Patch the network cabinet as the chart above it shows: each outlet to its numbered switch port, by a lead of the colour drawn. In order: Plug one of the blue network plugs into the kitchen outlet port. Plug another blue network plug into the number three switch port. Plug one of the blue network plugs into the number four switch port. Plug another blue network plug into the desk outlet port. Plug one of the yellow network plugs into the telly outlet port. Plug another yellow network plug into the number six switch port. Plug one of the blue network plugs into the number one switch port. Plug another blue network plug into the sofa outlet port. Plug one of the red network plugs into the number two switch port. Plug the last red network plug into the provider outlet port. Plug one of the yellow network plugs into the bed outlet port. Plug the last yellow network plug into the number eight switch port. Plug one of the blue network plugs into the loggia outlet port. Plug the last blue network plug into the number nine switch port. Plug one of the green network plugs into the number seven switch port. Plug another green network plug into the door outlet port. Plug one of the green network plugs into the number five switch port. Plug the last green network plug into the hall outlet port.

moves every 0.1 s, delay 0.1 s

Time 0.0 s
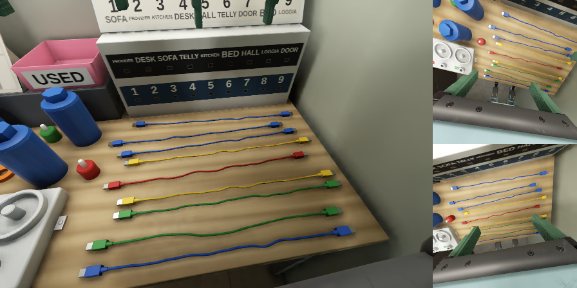C548 R509524340500600500598500518110e566493294 L460512310500600501598500519110e410488258 E489548

hold
R500498500 L500498500
R500492499e500501504 L500492499e499503507
R500485499e500498506 L500485499e499502511
R500479500501500500500e499492504 L500480500501500500500e500495509
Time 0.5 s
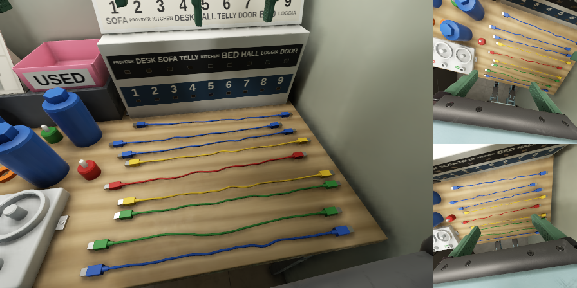C548 R509524340500600500598500519110e566495295 L460511310500600501598500518110e410490260 E489548

R500475500e496488502 L500476499e503486503
R500472499e494485500 L500472499e505479499
R500473499e495483499 L500473499e505476497
R500475500e496481498 L501475499e504476496
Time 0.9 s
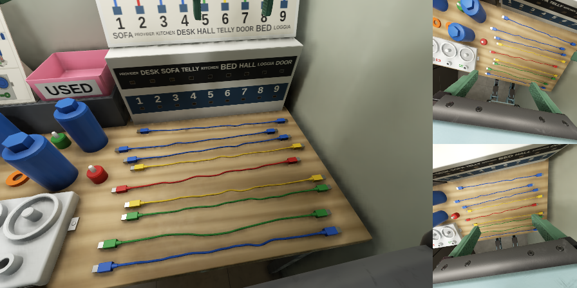C548 R508522342500600501598500519110e564500298 L459509312500600502598499519110e411494265 E489548

R500477500501500500500e497480497 L501478500e503477496
R500478499e498481497 L500478500e503478496
R500478499e497481497 L500479499501500500500e502479496
R500477500e495480495 L500477499e503478496
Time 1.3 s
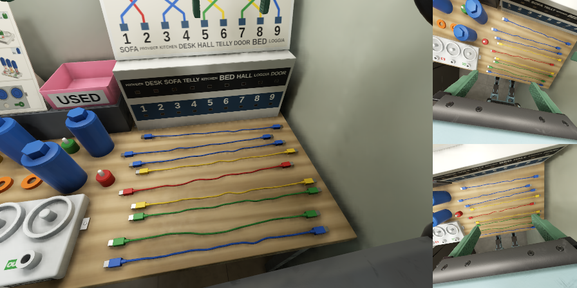C548 R508522346500600502598500519110e561502301 L459510315500600502598500519110e412495267 E489548

R500479500e496480495 L500478500e504479496
R500480500e496481495 L500480500e504479496
R500479500e494480493 L500480500e505478495
R500481501e493481492 L500481500e505480495
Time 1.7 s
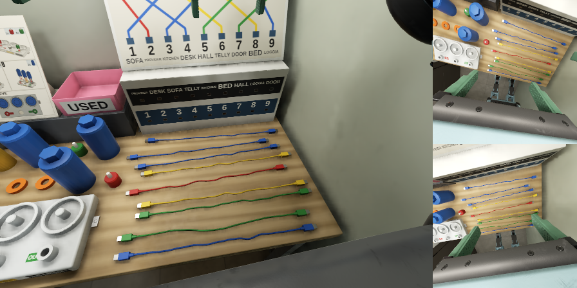C548 R507523351500600502598500519110e558504304 L458511320500600503598499519110e412496270 E489548

R500486501e492484493 L500486501e505483496
R499492502499500500500e492488493 L500492503499500500500e505486497
R499500503e494494496 L499499504498500500500e504492498
R499503503499500500500 L499502503e501498500
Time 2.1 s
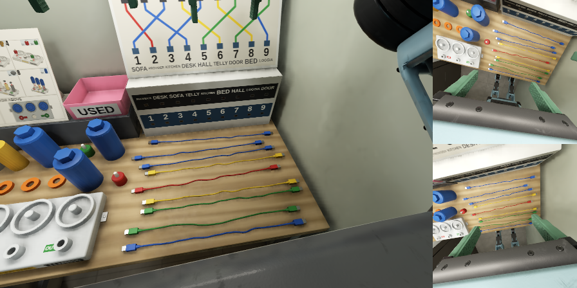C548 R505528359500600501598500519110e553507308 L457516328500600502598500519110e413499275 E489548

hold
hold
hold
hold
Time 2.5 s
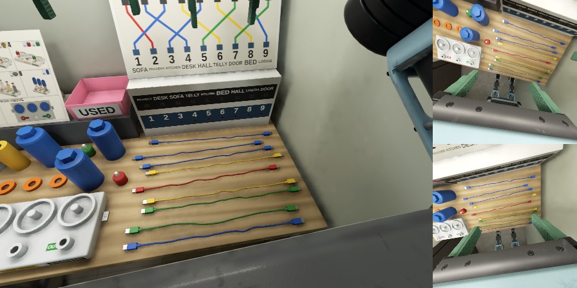C548 R505530360500600500598500519110e552508308 L456517329500600501598500519110e413499276 E489548

B499502497
B496506490
B492512480
B489519470
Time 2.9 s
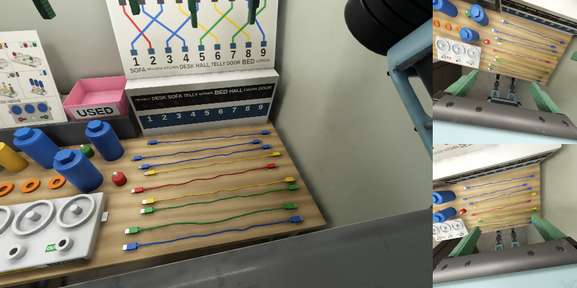C548 R505530360500600500598500519110e552507308 L456517329500600501598500519110e413499275 E489548

B486525462
B483529455
B481532449
B480535445
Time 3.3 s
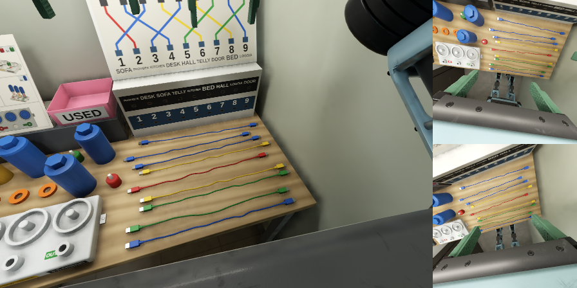C548 R505530360500600500598500519110e552507310 L456517329500600501598500519110e414499275 E489548

B479536444
B479536445
B481534446
B482532450
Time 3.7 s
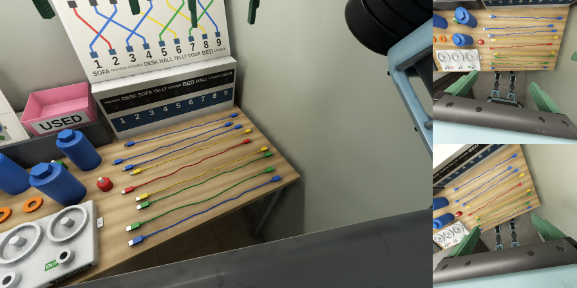C548 R505530360500600500598500519110e552508311 L456517329500600501598500519110e414499276 E489548

B484528455
B486524463
B489518471
B493512481
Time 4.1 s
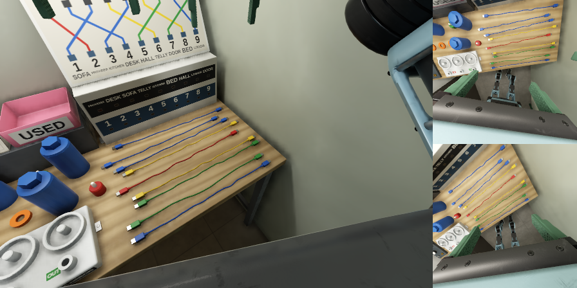C548 R505530360500600500598500519110e552508310 L456517329500600501598500519110e414499276 E489548

B497506491
R502501502
hold
hold
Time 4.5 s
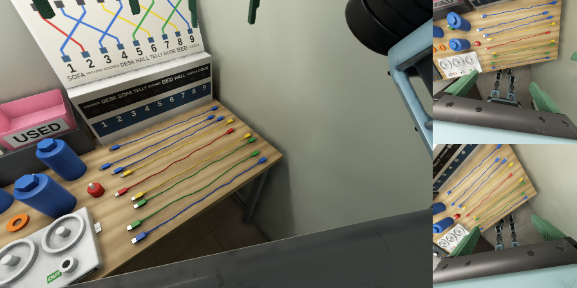C548 R505530360500600500598500519110e553507308 L456517329500600501598500519110e413499276 E489548

hold
hold
hold
hold
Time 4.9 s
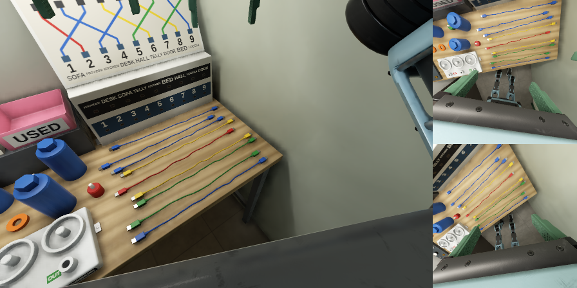C548 R505530360500600500598500519110e553508308 L456517329500600501598500519110e413499276 E489548

hold
R500500500
R498502501500501501500
R495505503501503502500
R492509505501505504500
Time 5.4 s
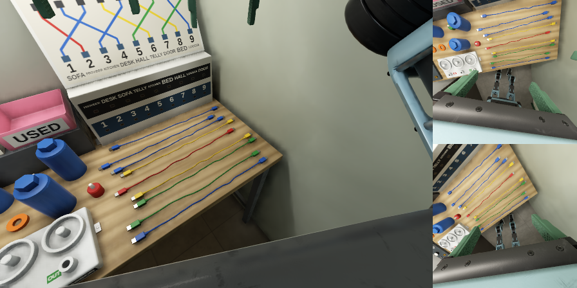C548 R505531360499600500598501517110e553508308 L456517329500600501598500519110e413499276 E489548

R489511506501506505500
R486514508501508507500
R482517509501510508500
R480520509500512510500e504510505
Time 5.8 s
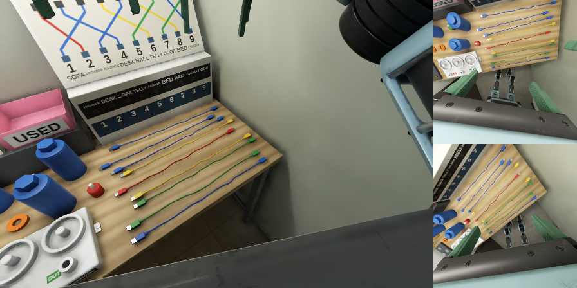C548 R499536363490600502599509507110e553511310 L456517329500600501598500519110e413499276 E489548

R477522509500514512500e507511506
R475522510499516513500e507515505
R473524509497517515500e506517507
R470524508496518516500e507518506
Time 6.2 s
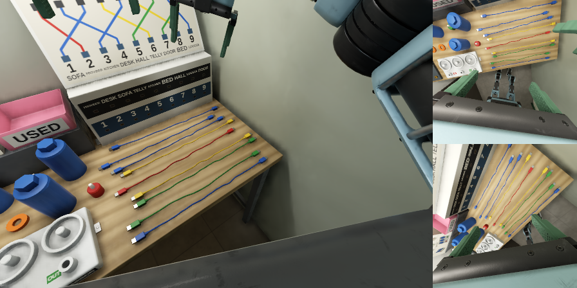C548 R489545367474596505595527485110e555516312 L456517329500600501598500519110e413499276 E489548

R469525507494520518500e507520507
R468524506492522519500e508521506
R468523505489523520500e509522505
R468524504486524522500e509525506
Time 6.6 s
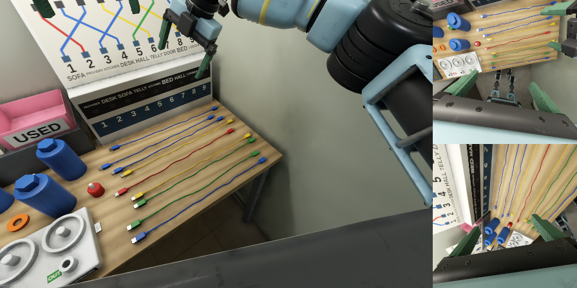C548 R475556370451587508576546454110e557524315 L456517329500600501598500519110e413499276 E489548

R469521503484525523500e510525505
R471518501481525523500e510525504
R472518500478525524500e509527503
R475516500476525525500e510528502
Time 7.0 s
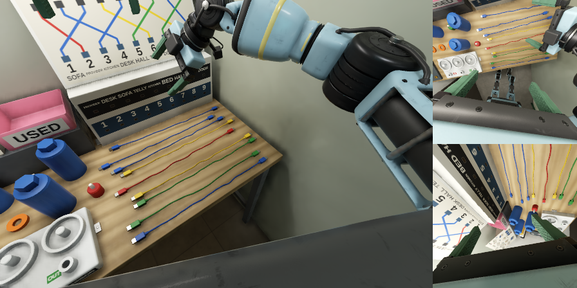C548 R462565371428569510535548420110e561535317 L456517329500600501598500519110e413499276 E489548

R479513500474524525500e511526501
R483513500472523525500
R487513501470523526500
R491509501469522526500
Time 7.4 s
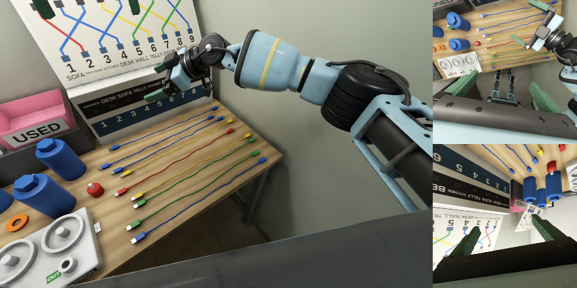C548 R453571371412543517488515402110e565546317 L456517329500600501598500519110e413499276 E489548

R496511502469520525500
R500511503469519525500
R504512503469519526500
R508512503469518526500
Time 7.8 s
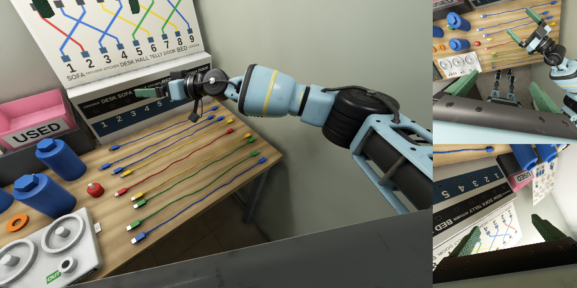C548 R452576372407519531464461415110e569557316 L456517329500600501598500519110e413499276 E489548

R510513503470516525500e509525493
R512513503472515524500e508522493
R515513503474514523500e508520493
R517515503476513522500e508519493
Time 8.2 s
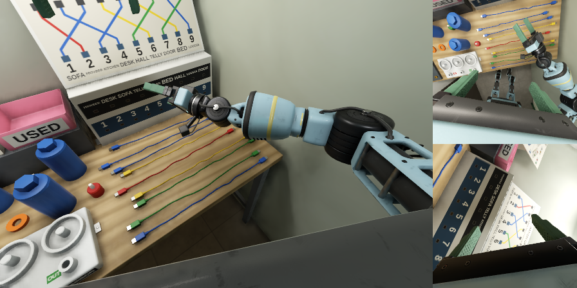C548 R457582373413502549471418451110e573567314 L456517329500600501598500519110e413499276 E489548

R517515502478512521500e507517493
R517515501480511519500e506515493
R517514501482510518500e506513494
R516513501484509516500e505511495
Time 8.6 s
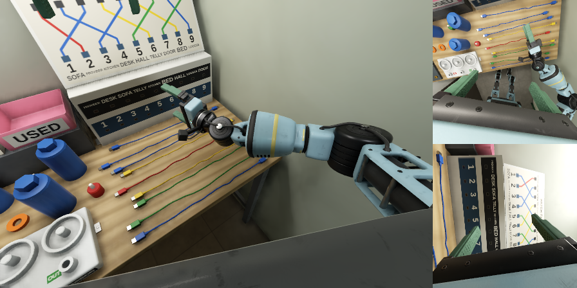C548 R464588374424495564493401485110e576574311 L456517329500600501598500519110e413499276 E489548

R515513500487508514500e505510495
R513509500489507512500e504508495
R511509499491506510500e503507496
R509507499494504507500e502505497
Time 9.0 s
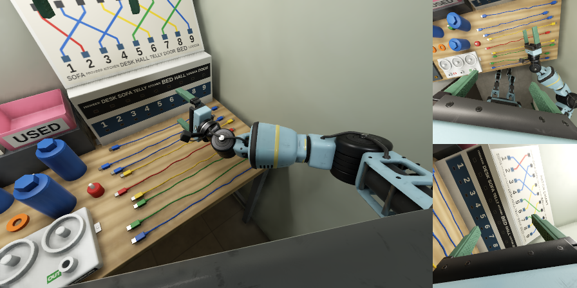C548 R471593374433494574513401504110e578579308 L456517329500600501598500519110e413499276 E489548

R506506499496503505500e502504498
R503501500498502503500
R500501500
hold
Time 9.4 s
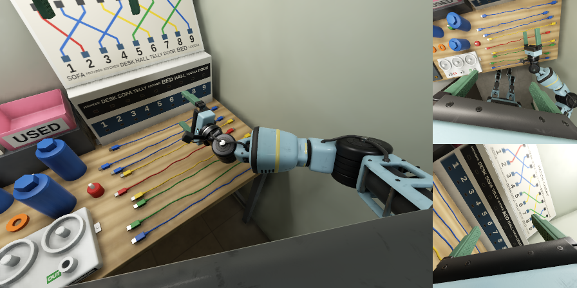C548 R473595373436493577520402508110e579580307 L456517329500600501598500519110e413499276 E489548

hold
hold
R501500500499500500500
R504497503498502503500
R511492508495506507500
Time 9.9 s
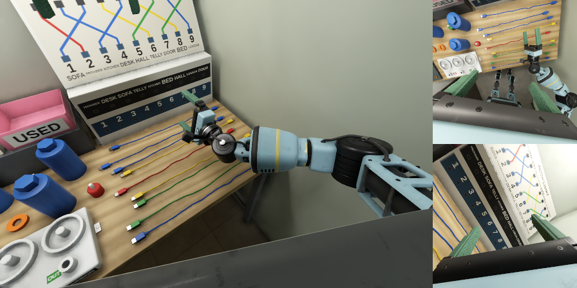C548 R473595374436494577520403509110e579580307 L456517329500600501598500519110e413499276 E489548

R519489512492510512500e504498500
R527486515489513516500e507496500
R535486517486516519500e508497500
R543487518483520522500e510497499
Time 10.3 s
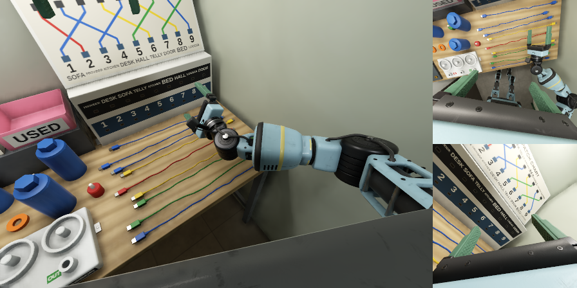C548 R483590379451494587541411517110e581580307 L456517329500600501598500519110e413499276 E489548

R548490516482522524500e510497499
R552494511481524526500e511496498
R554500505480525526500e511497498
R555503498479526524500e512496498
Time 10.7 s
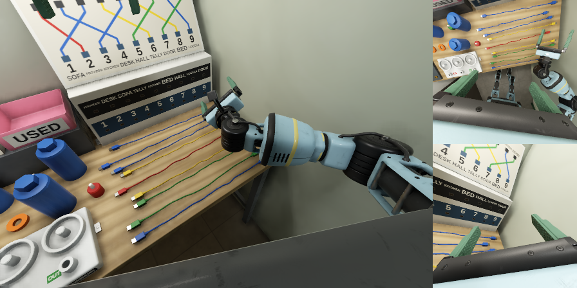C548 R504586385483507598576438518110e586578307 L456517329500600501598500519110e413499276 E489548

R553508491479526522500e512496498
R549508484480525520500e512496498
R544509478481524518500e511496498
R539509475482522514500e510496498
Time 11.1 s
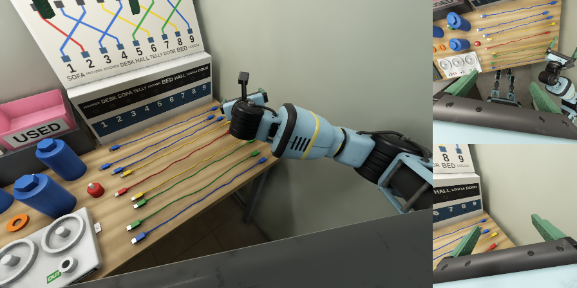C548 R526589380513536592595469499110e592577305 L456517329500600501598500519110e413499276 E489548

R533506474484520511500e508496498
R528505474486517508500e507497498
R522503476489513506500e507497498
R517502481492510504500e505498499
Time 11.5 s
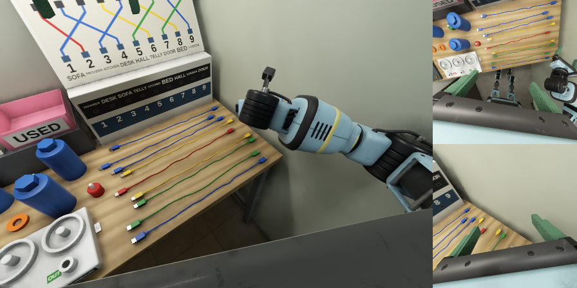C548 R540592368529558576596482478110e596575304 L456517329500600501598500519110e413499276 E489548

R511501487494507502500e502498500
R505500494
R502499499499501500500
hold
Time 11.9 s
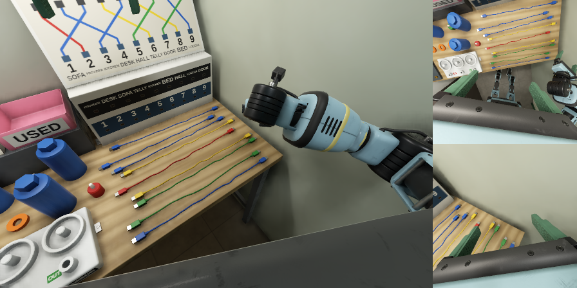C548 R544592364533564569594483471110e598574304 L456517329500600501598500519110e414499276 E489548

hold
hold
R499498501501500501500
R495492501502500503500e499491504
R489485502504501505500e499481508
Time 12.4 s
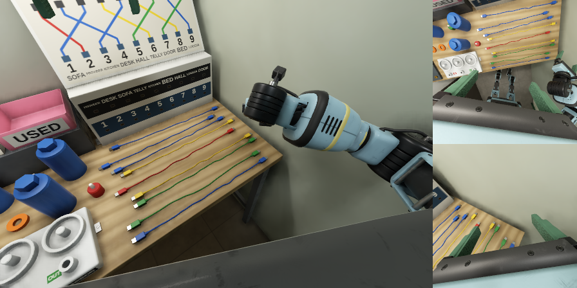C548 R543591364532564569594484471110e598574304 L456517329500600501598500519110e414499276 E489548

R501501501500500500500
hold
hold
L501500501
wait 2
R500501501e496510498
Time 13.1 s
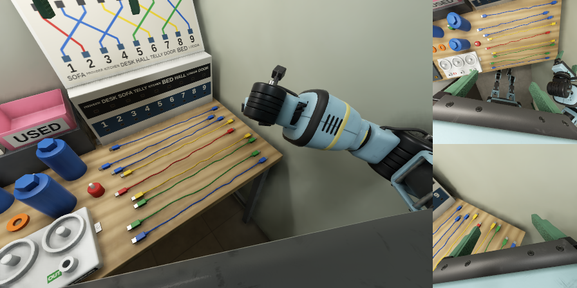C548 R543591363532564570594485471110e598573305 L456517329500600501598500519110e414499276 E489548

Re491523494
Re486531491
R500499500e484531489
Re481531488
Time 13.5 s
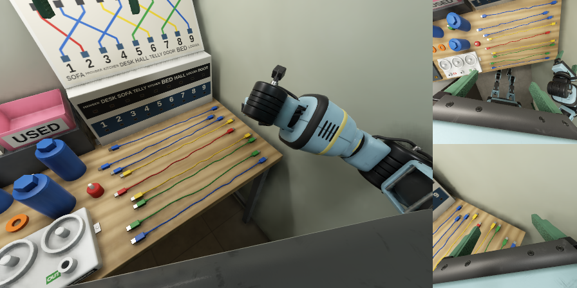C548 R543591363532564570594485471110e594581302 L456517329500600501598500519110e413499275 E489548

Re479530487
R501500500e477529487
Re475527486
R500500500e473526485
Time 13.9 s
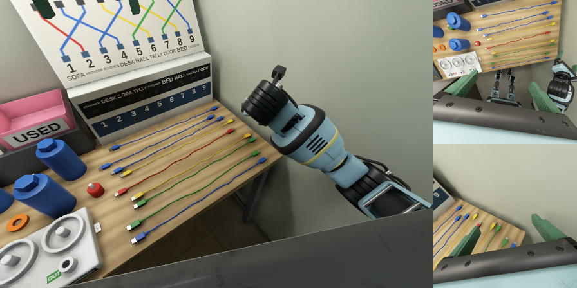C548 R543591363532565569595485471110e585595297 L456517329500600501598500519110e413499276 E489548

Re471523485
Re469522484
Re466520484
R500500500e465517483
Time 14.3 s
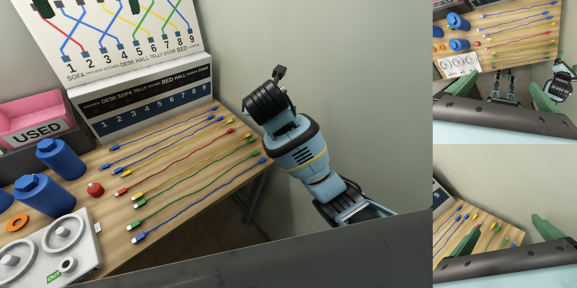C548 R543591363531565569595485471110e573605290 L456517329500600501598500519110e413499276 E489548

Re469513485
hold
hold
hold
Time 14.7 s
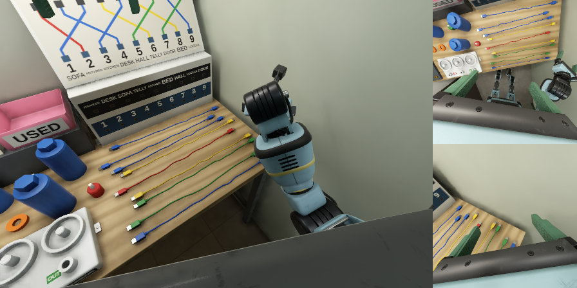C548 R543591363531565569595485471110e561610284 L456517329500600501598500519110e414499276 E489548

R503500499500501500460 L503509498502497502460e494499496
R504500498500500501460 L505520496504494503460e488496491
R506500496499500502460 L507531493507490505460e487490487
R508500495499500503460 L508539491509487507460e488493489
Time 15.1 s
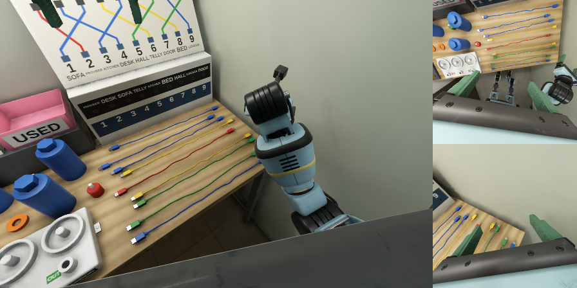C548 R544591363531565570595485471095e562610284 L457521329497600504597502523096e411498274 E489548

R510500495499500503460 L509543491510486507460e491498494
R509501495498499503462 L510543491510486507463
R509500496499499503500 L510541491510486507500
R509501495499500503500 L510543491509486507500
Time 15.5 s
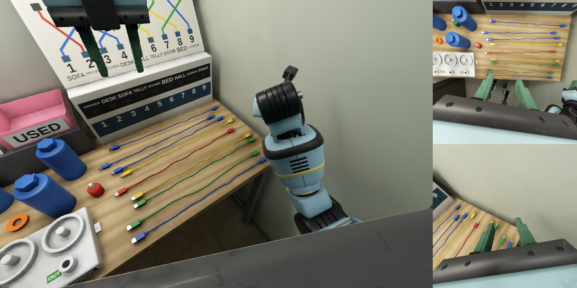C548 R547591361528567568595489472037e563611283 L461539325485597517590507543039e407496271 E489548

R509500495499500503500 L510542490509486507500
R509500495498500503500 L509541490510485508500
R509500495498500503500 L509541490510485508500e524500510
R509500495499500503500 L510541490510486507500e529502512
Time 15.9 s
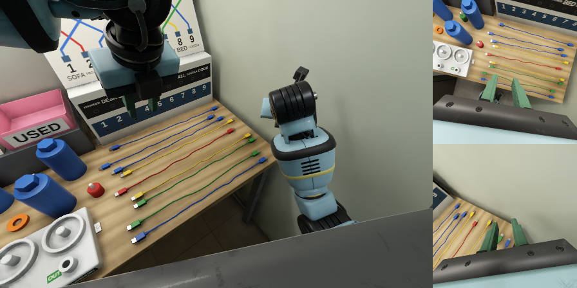C548 R551591359525570567596493472028e565612282 L465558321469592525578509562031e413497275 E489548

R509501495499500503500 L510541489510486507500e532506514
R509499495499500503500 L509541489510486508500e535509515
R509501495498499503500 L509543489510486508500e539515517
R509499496499500503500 L510539490510486507500e537520516
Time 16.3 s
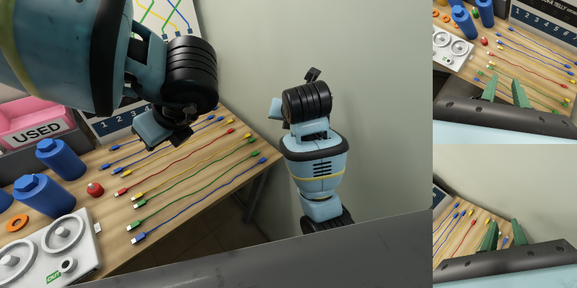C548 R555591356521572566596497473028e567613280 L469576316453583530562506579031e427500280 E489548

R507501496499500502500 L508532491508489505500e529522514
R505501497499500501500 L505523493505492504500
L502511497503496502500
hold
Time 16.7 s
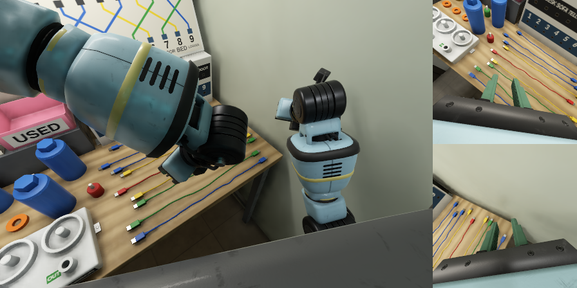C548 R558591355518574565596500473028e568614280 L473590312441575531547501588031e440508286 E489548

L500500500500500500500
L500500500
B501500500
B507503503
B518507507
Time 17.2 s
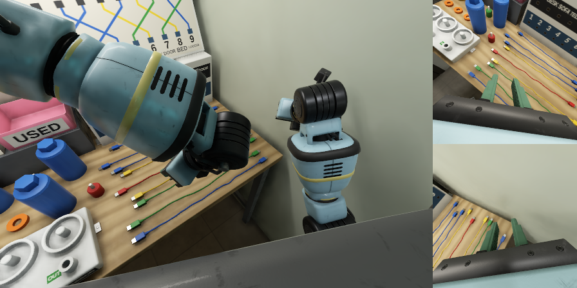C548 R558591355519574565596500473028e568614280 L473591312440574531546500589031e441509287 E489548

B531512513
B542516518
B550520521
B555522523
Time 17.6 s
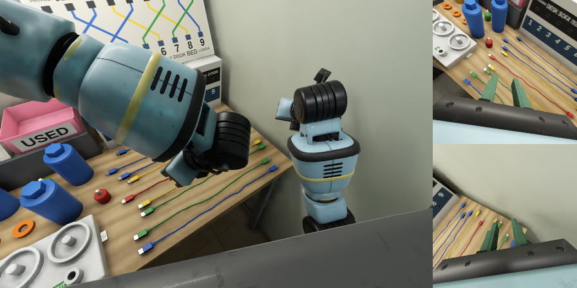C548 R558591355518574565596500473028e567614280 L473591312440574531546500589031e441509287 E489548

B557523524
B556522523
B551521521
R501500499 B544518519
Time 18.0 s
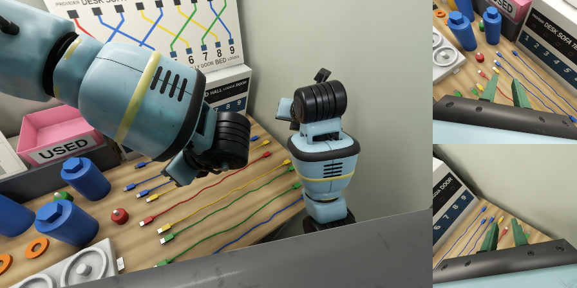C548 R558591355519574565596500473028e568614280 L473591312441574531546500589031e441509286 E489548

B534513515
B522508509
B509504504
hold
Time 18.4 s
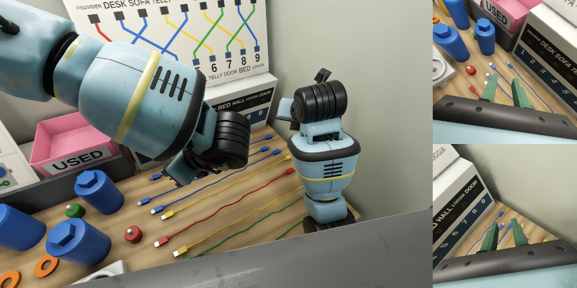C548 R559591354519574564596499473028e569613279 L473591312441574531546500589031e442509286 E489548

hold
hold
hold
hold
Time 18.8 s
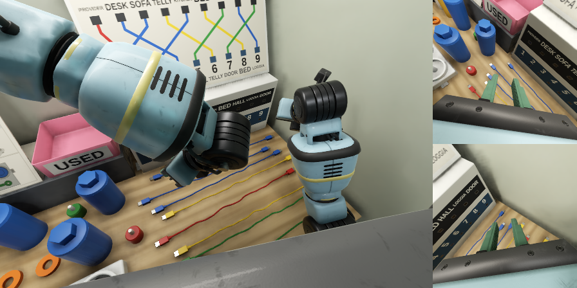C548 R558591355518574565596500473028e568614280 L473591312440574531546500589031e441509287 E489548

hold
hold
hold
hold
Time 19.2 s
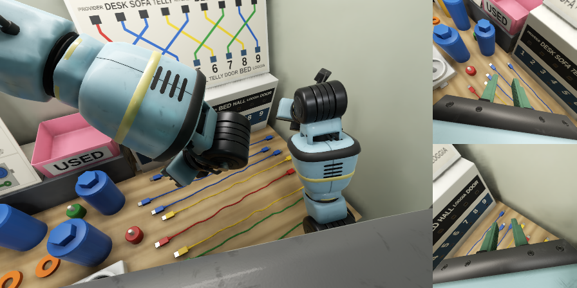C548 R558591355519574565596500473028e568614280 L473591312440574531546500589031e441509287 E489548

E499499
E489485
E472463
E457444
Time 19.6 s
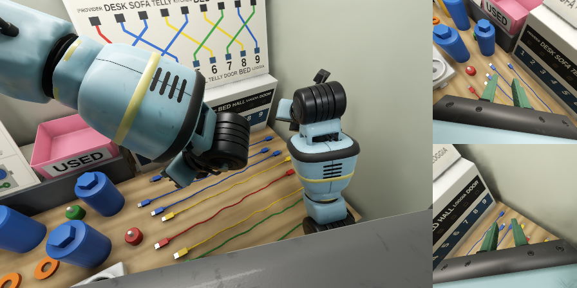C548 R557591355518574565597500474028e567614280 L472591312440574530545500589031e441509286 E489548

E457444
E471462
hold
hold
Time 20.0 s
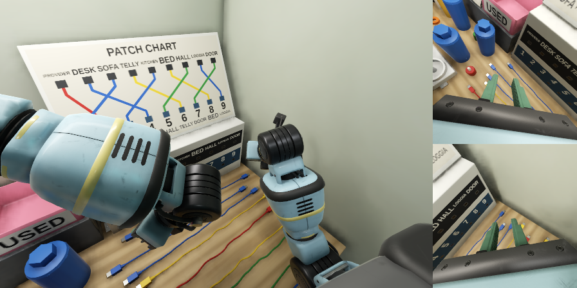C536 R537596360508574567599500489028e559618288 L460596304436574521531500595031e433513274 E480536

hold
hold
hold
hold
R499507507500504500500 L493507504500496500500
